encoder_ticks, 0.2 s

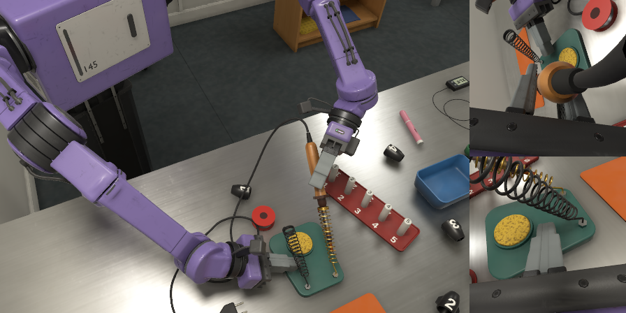R joints 98 1 21 60 -97 35 -151, 696 4 32, 53 73 -44, 81 -58 1, 0. L joints 97 45 65 77 -9 -49 32, 634 136 138, 23 -79 -57, -29 50 -82, 27. Torso joints 774. Base. Camera 864 -314 822, -45 43 -78, 69 72 -1
3161,2064,2290,2736,947,2449,330,0,3153,2560,2788,2924,1946,1486,2414,27,774,0,0,2048

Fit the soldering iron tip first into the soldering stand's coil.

3154,2056,2281,2725,937,2446,349,0,3215,2639,2760,3024,1924,1484,2445,0,774,0,0,2048
